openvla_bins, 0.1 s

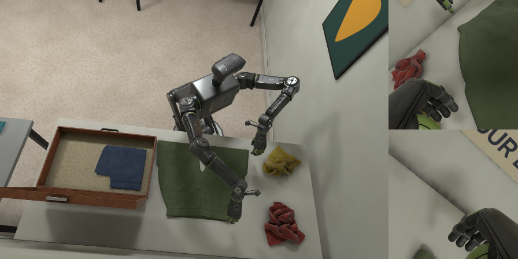R 221 474 1346, -11 44 89, -6 89 -45, 47, tips 15 16 124, 21 78 125, 4 78 125, -12 79 122, -27 80 109. L 377 121 1533, -11 43 90, 8 -89 44, 47, tips 15 -16 124, 21 -78 125, 4 -78 125, -12 -78 122, -27 -80 109. Base. Camera 1516, 10 -43 -90

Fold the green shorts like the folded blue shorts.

127 133 139 128 128 128 125 128 128 128 128 128 128 128 128 128 128 128 128 128 128 128 126 134 138 128 128 128 123 128 128 128 128 128 128 128 128 128 128 128 128 128 128 128 128 128 128
